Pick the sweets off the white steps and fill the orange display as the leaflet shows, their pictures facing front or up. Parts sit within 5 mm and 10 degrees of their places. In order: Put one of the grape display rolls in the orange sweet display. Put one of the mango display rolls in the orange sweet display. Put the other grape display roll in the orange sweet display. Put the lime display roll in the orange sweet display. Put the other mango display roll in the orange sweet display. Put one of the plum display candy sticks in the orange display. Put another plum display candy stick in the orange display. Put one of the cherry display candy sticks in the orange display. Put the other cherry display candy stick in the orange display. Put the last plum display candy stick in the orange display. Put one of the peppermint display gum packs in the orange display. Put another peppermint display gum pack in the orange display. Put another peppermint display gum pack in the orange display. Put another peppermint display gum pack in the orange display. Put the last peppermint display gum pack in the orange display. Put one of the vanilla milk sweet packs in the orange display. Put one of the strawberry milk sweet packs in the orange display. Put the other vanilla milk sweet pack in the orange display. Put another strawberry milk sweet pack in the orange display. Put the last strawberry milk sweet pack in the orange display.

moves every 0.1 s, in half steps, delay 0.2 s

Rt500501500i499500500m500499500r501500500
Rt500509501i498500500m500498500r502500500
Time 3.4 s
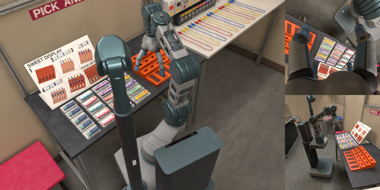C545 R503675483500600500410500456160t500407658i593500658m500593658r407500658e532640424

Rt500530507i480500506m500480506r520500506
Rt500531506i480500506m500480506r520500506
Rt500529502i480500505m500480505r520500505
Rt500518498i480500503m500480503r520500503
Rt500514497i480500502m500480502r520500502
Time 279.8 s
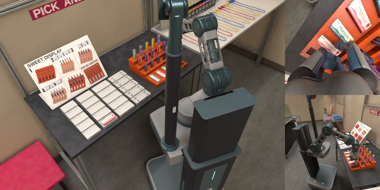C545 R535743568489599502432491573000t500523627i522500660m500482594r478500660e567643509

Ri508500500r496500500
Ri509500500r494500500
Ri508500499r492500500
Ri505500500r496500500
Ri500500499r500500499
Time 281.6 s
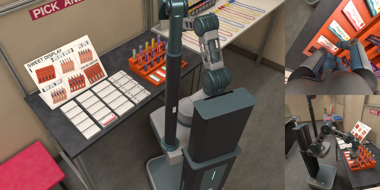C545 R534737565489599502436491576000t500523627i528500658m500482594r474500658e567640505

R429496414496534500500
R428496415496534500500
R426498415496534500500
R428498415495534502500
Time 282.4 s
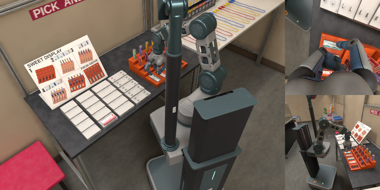C545 R505734531490599502478495597000t500523627i528500658m500482594r474500658e560633490

R426498415497534503500
R426498417495534502500
R428496415495534502500
R428496415496534500500
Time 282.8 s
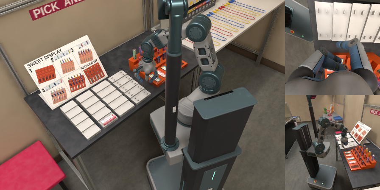C545 R490734514490599503503497600000t500523627i528500658m500482594r474500658e554633486

R428498415496534500500
R426498415497534501500
R426496415497534501500
R429496414497534501500
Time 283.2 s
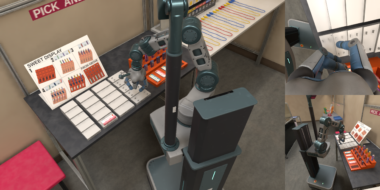C545 R475733496491600503527500596000t500523627i528500658m500482594r474500658e544634484

R429498414495534502500
R428498415495534502500
R427496417497534501500
R429498418497534501500
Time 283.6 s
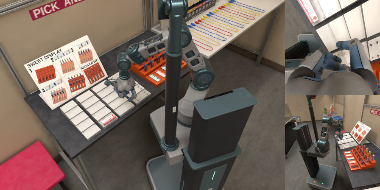C545 R460732478491600503550502587000t500523627i528500658m500482594r474500658e532637481

R436502423497532501500
R446508435497526501500
R466518461497518501500
R487524484
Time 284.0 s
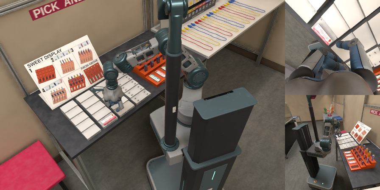C545 R446732461492600503569504572000t500523627i528500658m500482594r474500658e517642475

R499520497
R500510500499500502500
R498504499
hold
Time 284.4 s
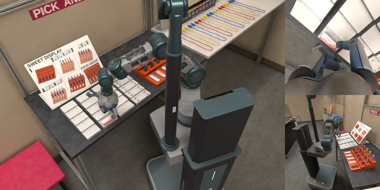C545 R442736456492600503575504566000t500523627i528500658m500482594r474500658e511645473

hold
hold
hold
R499520502
R499538504
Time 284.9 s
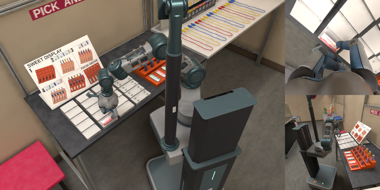C545 R441737456491600502575505566000t500523627i528500658m500482594r474500658e511646473

R499546502
R502538501
R502522501
hold
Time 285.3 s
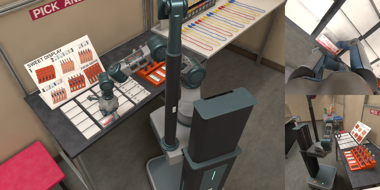C545 R441744456491600503575505566000t500523627i528500658m500482594r474500658e510648473

R500500500
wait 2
Ri492500501r508500500
hold
Ri491500500
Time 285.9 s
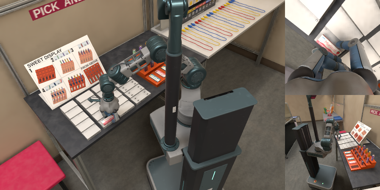C545 R441746456491600502575505566000t500523627i528500658m500482594r474500658e509648472

Ri490500498r506500499
Ri487500496r510500497
Ri485500495r513500496
Ri484500493r515500494
Ri482500492r517500492
